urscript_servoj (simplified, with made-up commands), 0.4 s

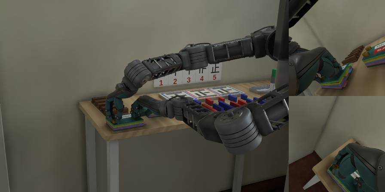R joints 75 10 -79 66 37 -96 99, 672 -75 41, 1 2 -100, 68 -73 -1, 12, tips 15 32 124, 24 60 125, 7 59 124, -11 43 56. L joints 62 19 -91 94 -19 -46 90, 594 -129 37, 58 -35 -74, -63 38 -67, 0, tips 15 -48 122, 25 -50 126, 7 -51 126, -10 -41 62. Torso joints 204. Base. Camera 578 1203 541, -1 -95 -30, -100 1 2
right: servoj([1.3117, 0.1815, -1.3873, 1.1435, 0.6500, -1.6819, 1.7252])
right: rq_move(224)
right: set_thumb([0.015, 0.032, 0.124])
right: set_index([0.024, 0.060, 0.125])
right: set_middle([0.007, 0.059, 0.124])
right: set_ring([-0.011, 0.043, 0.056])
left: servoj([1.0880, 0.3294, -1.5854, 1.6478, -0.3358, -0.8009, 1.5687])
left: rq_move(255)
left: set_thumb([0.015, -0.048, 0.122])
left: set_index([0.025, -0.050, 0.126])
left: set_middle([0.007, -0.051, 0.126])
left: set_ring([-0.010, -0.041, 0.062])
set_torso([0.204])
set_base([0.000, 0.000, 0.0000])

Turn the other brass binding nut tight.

right: servoj([1.3200, -0.0089, -1.3310, 0.8249, 0.6448, -1.8493, 1.9812])
right: rq_move(255)
right: set_thumb([0.018, 0.050, 0.118])
right: set_index([0.022, 0.052, 0.122])
right: set_middle([0.006, 0.052, 0.122])
left: servoj([1.0827, 0.3284, -1.5899, 1.6430, -0.3346, -0.8003, 1.5701])
left: set_thumb([0.015, -0.049, 0.122])
left: set_index([0.022, -0.043, 0.123])
left: set_middle([0.006, -0.045, 0.124])
set_base([0.000, 0.000, -0.0002])
